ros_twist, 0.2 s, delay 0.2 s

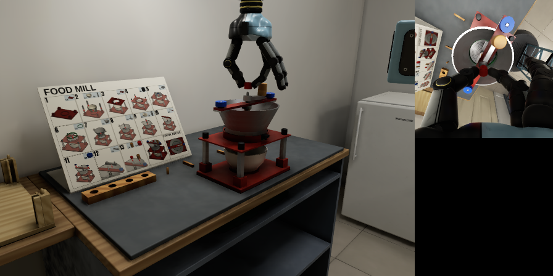R 511 -105 293, -1 -1 -100, -99 -15 1, 16, tips 0 -22 175, 30 94 176, 0 18 178, -30 96 176. Base. Camera 175 722 393, 47 -83 -29, -87 -50 0

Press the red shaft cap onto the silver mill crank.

twist: {linear: {x: 0.002, y: 0.000, z: -0.023}, angular: {x: 0.00, y: 0.00, z: 0.00}}
gripper: {position: 0.002}
thumb: {thumb_x: 0.000, thumb_y: 0.000, thumb_z: 0.000}
index: {index_x: 0.000, index_y: 0.000, index_z: 0.000}
middle: {middle_x: 0.000, middle_y: 0.000, middle_z: 0.000}
ring: {ring_x: 0.000, ring_y: 0.000, ring_z: 0.000}
cmd_vel: {linear: {x: 0.000, y: 0.000}, angular: {z: 0.00}}
